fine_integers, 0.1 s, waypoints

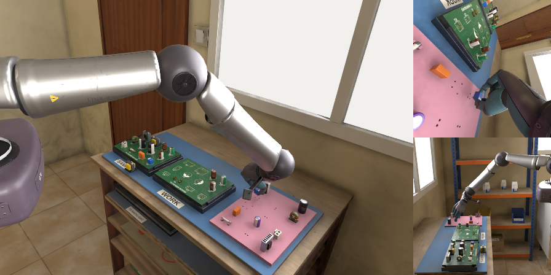R 728 37 861, 49 10 -87, -20 98 0, 6, tips 15 30 124, 16 60 125, 7 44 67, -9 40 59, -21 40 54. Camera 216 -527 1407, 43 78 -45, 89 -46 6
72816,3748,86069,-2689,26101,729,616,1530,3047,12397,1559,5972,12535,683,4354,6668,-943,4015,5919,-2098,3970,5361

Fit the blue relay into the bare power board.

71715,4143,87555,1202,26201,-304,0,1701,4872,11827,1854,4156,11839,679,4348,6502,-947,4070,5745,-2078,4022,5259
